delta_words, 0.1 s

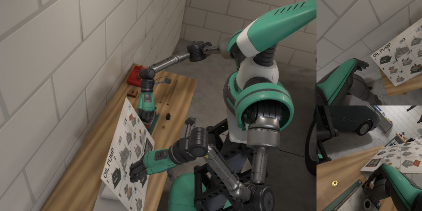R 64 1043 1057, 0 100 0, 11 0 -99, 3, tips 15 34 124, 16 59 125, 6 44 74, -10 40 65, -21 39 59. L 68 790 554, 0 100 0, 100 0 -9, 96, tips 15 12 123, 21 -106 124, 4 -106 125, -13 -107 122, -28 -104 102. Base. Camera 1132, 7 67 74, 99 -11 0

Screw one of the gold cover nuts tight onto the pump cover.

R right 0 cw 20 close 3t501508498i501494498m499500497r500500498l500500498 L right 0 B500500500
